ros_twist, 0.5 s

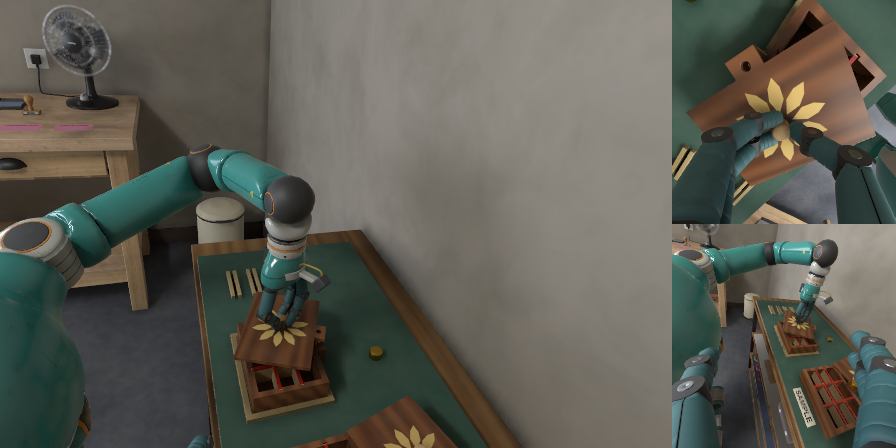R 243 -207 1121, 36 88 -29, 92 -28 28, 126, tips 0 -75 146, 12 74 147, -12 74 147. L 461 110 959, -1 1 -100, -82 -57 0, 6, tips 0 12 145, 12 -9 146, -12 -13 146. Base. Camera 311 -433 1481, 34 80 -50, 94 -33 11

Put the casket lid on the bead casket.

right_twist: {linear: {x: 0.000, y: 0.000, z: 0.000}, angular: {x: 0.00, y: 0.00, z: 0.00}}
right_gripper: {position: 0.126}
right_thumb: {thumb_x: 0.000, thumb_y: 0.000, thumb_z: 0.000}
right_index: {index_x: 0.000, index_y: 0.000, index_z: 0.000}
right_middle: {middle_x: 0.000, middle_y: 0.000, middle_z: 0.000}
left_twist: {linear: {x: -0.002, y: -0.003, z: -0.019}, angular: {x: 0.02, y: -0.07, z: -0.08}}
left_gripper: {position: 0.000}
left_thumb: {thumb_x: 0.000, thumb_y: 0.000, thumb_z: 0.000}
left_index: {index_x: 0.000, index_y: 0.000, index_z: 0.000}
left_middle: {middle_x: 0.000, middle_y: 0.000, middle_z: 0.000}
cmd_vel: {linear: {x: 0.000, y: 0.000}, angular: {z: 0.000}}
